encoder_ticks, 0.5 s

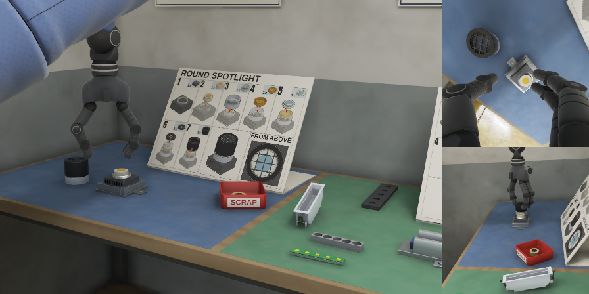R joints 124 27 -118 111 -68 23 -134, 708 -92 96, 1 0 -100, 58 -82 0, 69, tips 0 -47 177, 15 44 178, -15 45 178. Torso joints 505. Base. Camera -358 -812 402, 90 36 -23, 38 -93 1
3455,2354,700,3313,1275,2307,525,69,0,-47,177,15,44,178,-15,45,178,505,0,0,2048

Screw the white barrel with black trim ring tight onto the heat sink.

3434,2258,731,3262,1284,2322,580,71,0,-47,177,15,46,178,-15,46,178,505,0,0,2048
